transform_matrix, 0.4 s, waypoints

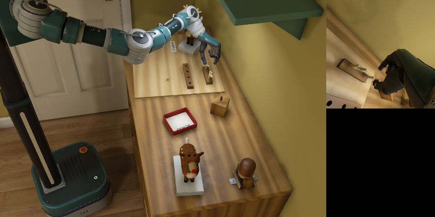R 708 -279 109, -19 -37 -91, 90 -44 -1, 17, tips 15 25 124, 15 69 125, 7 44 74, -10 40 66, -21 39 60. Base. Camera -16 -1207 1028, 32 61 -72, 88 -47 0
matrix: 0.395 0.900 -0.185 0.708 0.822 -0.436 -0.366 -0.279 -0.410 -0.008 -0.912 0.109; gripper: 0.017; thumb: 0.015 0.025 0.124; index: 0.015 0.069 0.125; middle: 0.007 0.044 0.074; ring: -0.010 0.040 0.066; little: -0.021 0.039 0.060
base: 0.000 0.000 0.000

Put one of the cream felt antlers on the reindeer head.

matrix: 0.387 0.904 -0.183 0.701 0.826 -0.428 -0.367 -0.296 -0.409 -0.009 -0.912 0.078; gripper: 0.010; thumb: 0.015 0.029 0.124; index: 0.015 0.065 0.125; middle: 0.006 0.044 0.074; ring: -0.010 0.040 0.065
